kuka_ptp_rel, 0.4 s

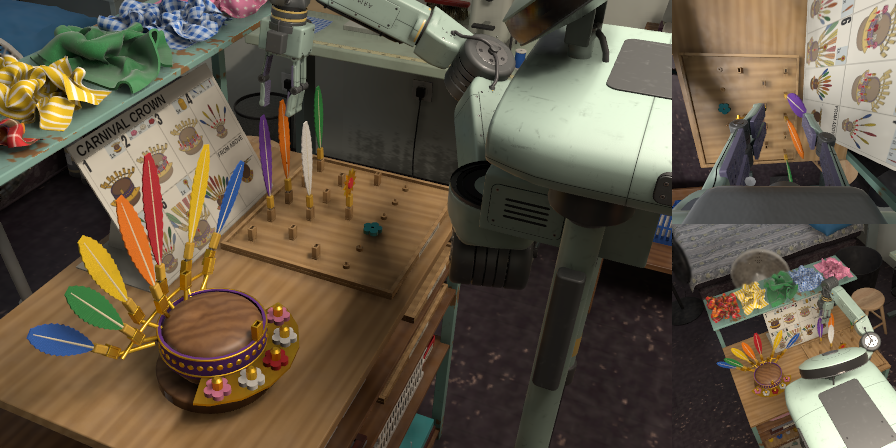R joints 74 109 -69 81 -67 106 106, 696 -240 279, 9 13 -99, 100 0 9, 48. Torso joints 606. Base. Camera 54 896 874, 35 -76 -56, -91 -42 1

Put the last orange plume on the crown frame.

PTP_REL {A1 -1.15, A2 -1.74, A3 -4.16, A4 -4.99, A5 -4.39, A6 -0.83, A7 -6.06}
